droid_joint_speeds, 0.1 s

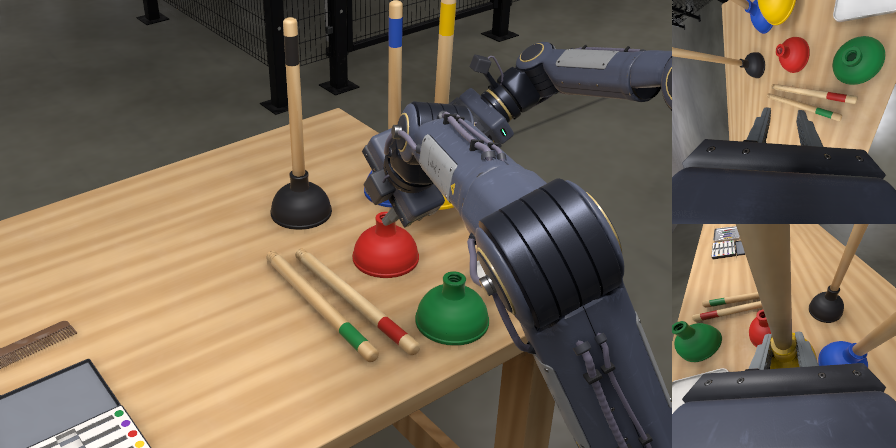R joints 10 47 -10 54 48 71 78, 680 -226 144, 37 75 -54, 91 -41 6, 31. L joints -14 21 16 92 -34 40 -63, 558 42 237, 58 -27 -77, -76 14 -63, 37. Torso joints 407. Camera -97 790 869, 59 -59 -56, -72 -69 -3

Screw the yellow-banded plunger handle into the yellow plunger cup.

[0.19, 0.24, 0.08, 0.13, 0.08, -0.13, -0.32, 0.80, -0.49, 0.05, -0.59, 0.44, -0.34, -0.43, 1.99, 0.66, 0.001]
